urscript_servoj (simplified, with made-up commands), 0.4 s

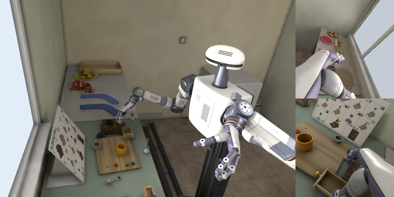R joints -17 32 34 115 60 -78 -6, 403 -427 124, 2 27 -96, 100 0 2, 77, tips 15 1 125, 24 93 126, 6 93 125, -10 40 66, -21 39 60. L joints 23 94 16 136 52 -97 147, 452 436 572, 92 -6 -39, -3 -100 7, 96, tips 15 12 123, 21 -106 124, 4 -106 125, -13 -107 122, -28 -104 102. Torso joints 831. Base. Camera 858 826 1040, -38 -79 -48, -92 40 8
right: servoj([-0.2887, 0.5574, 0.5959, 2.0094, 1.0476, -1.3573, -0.0970])
right: rq_move(51)
right: set_thumb([0.015, 0.001, 0.125])
right: set_index([0.024, 0.093, 0.126])
right: set_middle([0.006, 0.093, 0.125])
right: set_ring([-0.010, 0.040, 0.066])
right: set_little([-0.021, 0.039, 0.060])
left: servoj([0.4020, 1.6409, 0.2870, 2.3793, 0.9156, -1.7011, 2.5715])
left: rq_move(0)
left: set_thumb([0.015, 0.012, 0.123])
left: set_index([0.021, -0.106, 0.124])
left: set_middle([0.004, -0.106, 0.125])
left: set_ring([-0.013, -0.107, 0.122])
left: set_little([-0.028, -0.104, 0.102])
set_torso([0.831])
set_base([0.000, 0.000, 0.0000])

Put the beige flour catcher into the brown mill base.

right: servoj([-0.3431, 0.4274, 0.5679, 2.0339, 0.8987, -1.2647, 0.0002])
right: rq_move(50)
right: set_index([0.024, 0.092, 0.126])
right: set_ring([-0.010, 0.040, 0.065])
right: set_little([-0.020, 0.039, 0.060])
left: servoj([0.3996, 1.6452, 0.2866, 2.3794, 0.9167, -1.6980, 2.5756])
